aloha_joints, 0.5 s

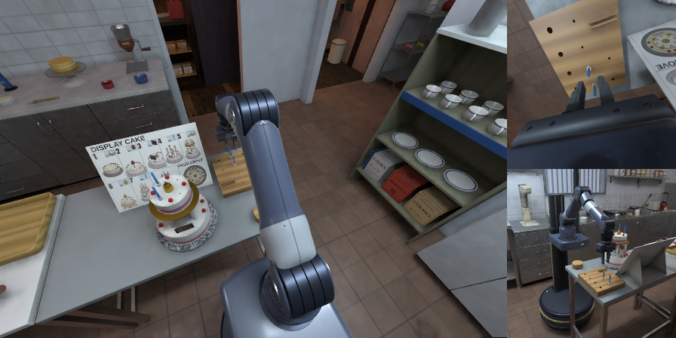R joints 2 58 53 0 69 -3, 657 -24 162, 0 0 -100, 0 100 0, 26. Torso joints 537. Base. Camera 14 124 779, 60 -24 -76, -37 -93 0
[0.043, 1.007, 0.923, 0.004, 1.211, -0.046, 0.24, 0.537, 0.000, 0.000, 0.000]

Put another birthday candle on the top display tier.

[0.058, 1.064, 0.910, 0.001, 1.162, -0.060, 0.24, 0.537, 0.000, 0.000, 0.000]
